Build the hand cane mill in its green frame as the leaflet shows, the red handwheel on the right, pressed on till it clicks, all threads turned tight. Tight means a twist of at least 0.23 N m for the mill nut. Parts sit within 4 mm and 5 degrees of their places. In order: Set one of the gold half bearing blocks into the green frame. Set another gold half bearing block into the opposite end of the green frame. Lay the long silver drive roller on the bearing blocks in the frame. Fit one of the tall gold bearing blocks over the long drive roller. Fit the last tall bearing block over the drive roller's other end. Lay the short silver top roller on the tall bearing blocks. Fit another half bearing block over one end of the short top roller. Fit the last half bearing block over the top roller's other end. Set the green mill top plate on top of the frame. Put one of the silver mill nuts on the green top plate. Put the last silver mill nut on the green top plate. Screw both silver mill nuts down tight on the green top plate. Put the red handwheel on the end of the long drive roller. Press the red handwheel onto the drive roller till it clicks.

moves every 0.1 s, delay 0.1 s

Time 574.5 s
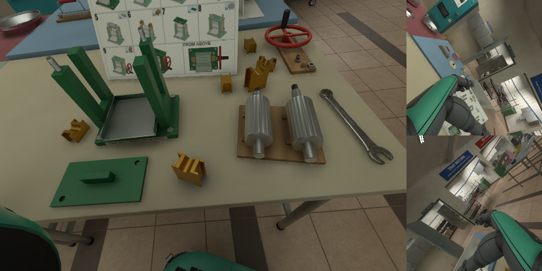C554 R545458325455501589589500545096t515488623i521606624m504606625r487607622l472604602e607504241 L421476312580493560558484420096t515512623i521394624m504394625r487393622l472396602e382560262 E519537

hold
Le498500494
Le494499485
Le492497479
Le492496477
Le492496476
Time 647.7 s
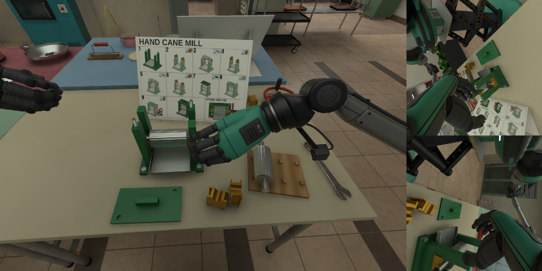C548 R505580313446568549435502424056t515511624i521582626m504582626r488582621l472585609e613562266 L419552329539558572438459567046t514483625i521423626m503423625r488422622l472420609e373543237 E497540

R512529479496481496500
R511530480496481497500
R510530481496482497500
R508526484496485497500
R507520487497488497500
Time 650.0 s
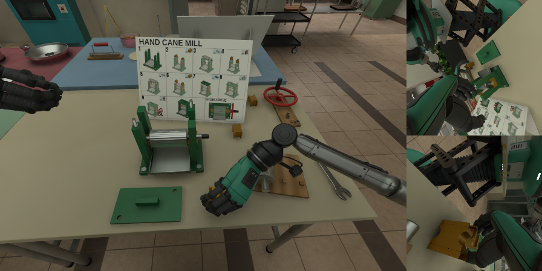C548 R509614301437575519470499405046t515517625i521578626m504578625r488578621l472580609e608573264 L419552329539558572438459567046t514483625i521423626m503423625r488422622l472420609e373543237 E497540

Rt500512500i500487500m500488500r500488500l500488500
Rt500504500i500493500m500494500r500494500l500495500
Rt500504500i500498500m500494500r500495500l500496500
Rt501515496i500490497m500496498r500494500l500494500
Rt503530489i500482494m500492497
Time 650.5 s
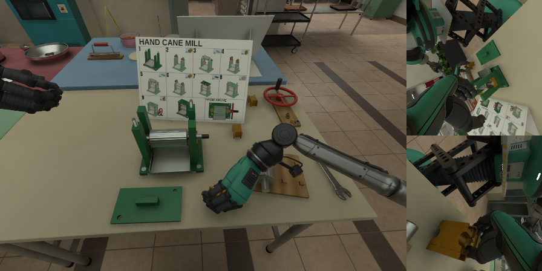C548 R509614300437575519470499405027t515526625i521568626m504568626r488566621l472568609e608573264 L419552329539558572438459567046t514483625i521423626m503423625r488422622l472420609e373543238 E497540

Rt504535484i499479492m500491495
R500494500t503530487i499481493m500491496r500499500e502495502
R500483499t503529488i499480493m500490496r500498500l500498500
R498468501500502500500t502526490
R496457503500507499500t501525491i500479494
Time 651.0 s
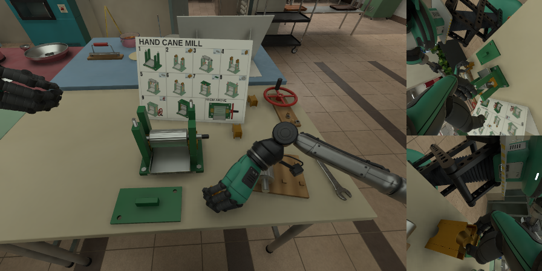C548 R509611300437575519470499405023t516530624i521568626m504568625r487561622l472562609e608572264 L419552329539558572438459567046t514483625i521423626m503423625r488422622l472420609e373543237 E497540

R493448506500512498500t500524492i500480494m501490497
R491445509500515498500t500522492i499481494m501491497
R490444512500516498500t500521493i499484495
R491445514500518498500t500519494i499486496m500493498r500499500e498482517
R491447516500519498500t499517495i499487496m500494498e497481518
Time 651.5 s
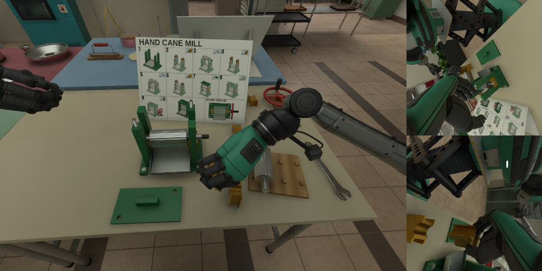C548 R506588305445577531452500412023t516528624i521567626m505567625r487560622l472561609e609565269 L419552329539558572438459567046t514483625i521423626m503423625r488422622l472420609e373543237 E497540

R492451518501519498500t499516495e495481518
R492455519501519499500
R493459521501520499500
R493464522501520500500
R493470524501519500500t500518494i499487496
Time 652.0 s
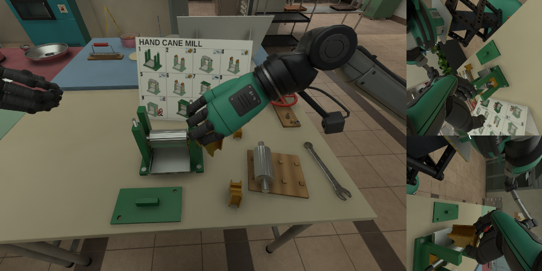C548 R502565315461579548426503433024t515528624i521566626m505567625r487559622l472561609e606557278 L419552329539558572438459567046t514483625i521423626m503423625r488422622l472420609e373543237 E497540

R493477525501519500500t500519494i499486496
R493482526502520501500t500520494
R492488527502520501500t500521494i500485496m500493498
R490496527502519502500
R489504527502519502500
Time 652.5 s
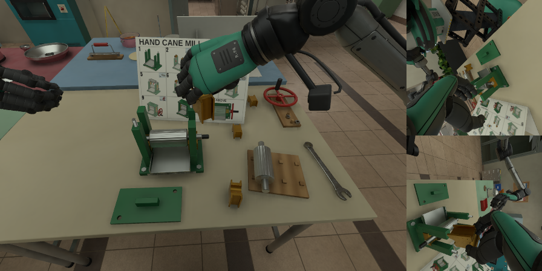C548 R499554329479578559408504462024t515528624i521566626m505567625r487559622l472561609e600551285 L419552329539558572438459567046t514483625i521423626m503423625r488422622l472420609e373543237 E497540

R488512526502519503500t500519494i499486496
R488515523502517503500t500517495i499487496m500494498
R489516518501513503500t500516495i499488496
R493512512501509502500t500515496
Rt500514496i499489497m500495499
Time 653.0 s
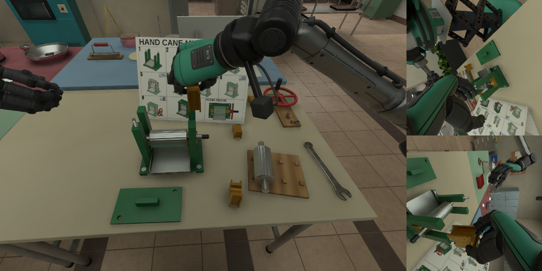C548 R494559341495576565400501491024t515528624i521566626m505567626r487559622l472561609e593553290 L419552329539558572438459567046t514483625i521423626m503423625r488422622l472420609e373543237 E497540

Rt500515496
Rt500516496
hold
Rt500514496m500495498
hold
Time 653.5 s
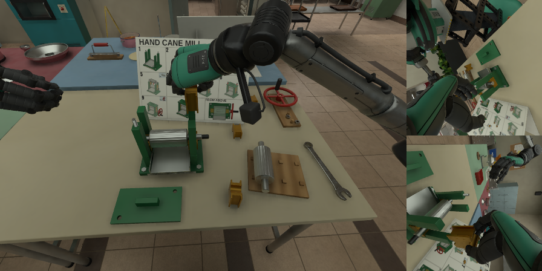C548 R493561343496575566400500494024t515527625i521566626m505567626r487559622l472561609e593554290 L419552329539558572438459567046t514483625i521423626m503423625r488422622l472420609e373543237 E497540

Rr500513500l501517500
Ri499490497
Rm500496499r500513500
Rr500508500
Ri500490497
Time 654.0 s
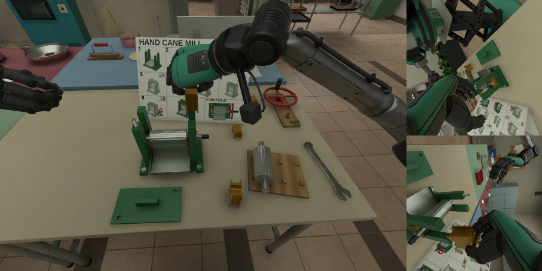C548 R493561343496575566400500494024t515527624i521566626m505566626r487571622l473577609e593554290 L419552329539558572438459567046t514483625i521423626m503423625r488422622l472420609e373543237 E497540

hold
hold
hold
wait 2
R499501500497500501500
R499504500493499501500
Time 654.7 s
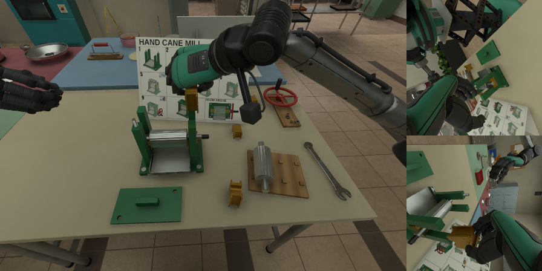C548 R493561343496575566400500494024t515527624i521566626m505567626r487576622l473578609e593554290 L419552329539558572438459567046t514483625i521423626m503423625r488422622l472420609e373543237 E497540

R499506501491499501500
R499506501492499501500
R499509500494500501500
R500513499496500501500
R500517499
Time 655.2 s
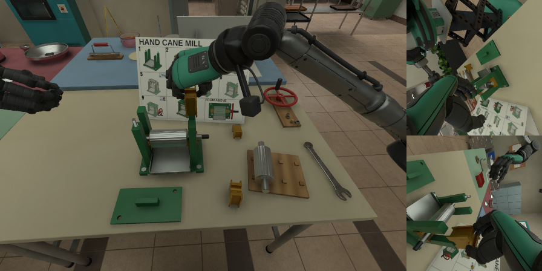C548 R493565343494583556400497493024t515527624i521566626m505567626r487576622l473578609e591555290 L419552329539558572438459567046t514483625i521423626m503423625r488422622l472420609e373543237 E497540

R501519500e505507495
R501527500e505508494
R500537502e505512492
R500540503
R500539502
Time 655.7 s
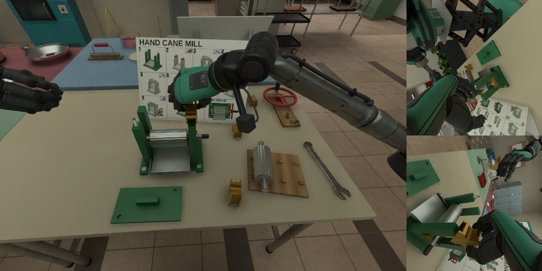C548 R493575343493583555400496493024t514527624i521566626m504567626r487576622l473578609e593559288 L419552329539557572438459567046t514483625i521423626m503423625r488422622l472420609e373543238 E497540

R501533500
R501522498t502507498
R500513498
Rt503505499m500498499
Rm500499500
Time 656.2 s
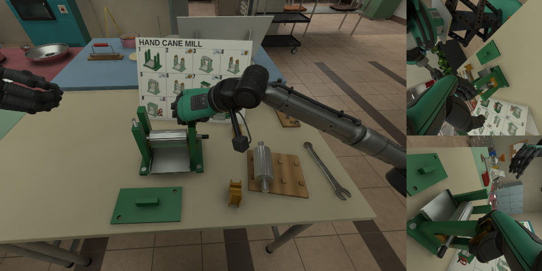C548 R493587343493583556400496493010t513536622i521557624m505563625r487576622l473578609e594564285 L419552329539558572438459567046t514483625i521423626m503423625r488422622l472420609e373543238 E497540

hold
hold
R500497500
R500488500
R499479500
R499472499
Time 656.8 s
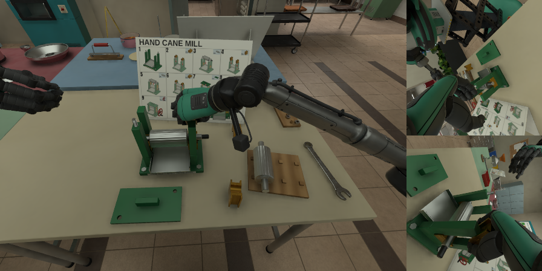C548 R493586343494583555400497493010t516536622i521558624m505563625r487576622l473578609e594563285 L419552329539558572438459567046t514483625i521423626m503423625r488422622l472420609e373543237 E497540

R500471497
R500473497500500501500
R500474498t500503499
R500474500t500502499
R500474500
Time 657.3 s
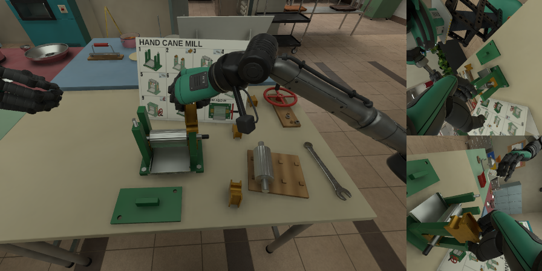C548 R493573343493583555400496493006t516539621i521557623m505562625r487576622l473578609e593558288 L419552329539558572438459567046t514483625i521423626m503423625r488422622l472420609e373543238 E497540

R500477500
R500477500t500501500
R500479500501500500500
R500486500
hold
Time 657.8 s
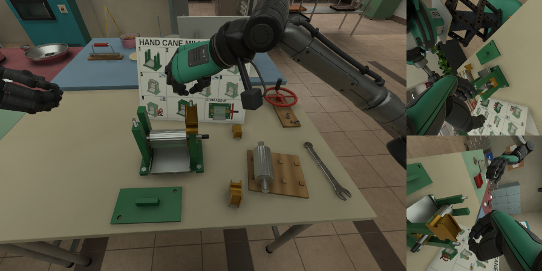C548 R492561343493583555400496493003t516541621i521556623m505562625r487576622l473578609e591553291 L419552329539558572438459567046t514483625i521423626m503423625r488422622l472420609e373543237 E497540

hold
hold
Rt499495502i500504501
Rt499492503i500505502m500501500
Rt499485503i500511502m500506500r500505500l500505500
Rt500482502i500513501m500510500r500511500l500512500
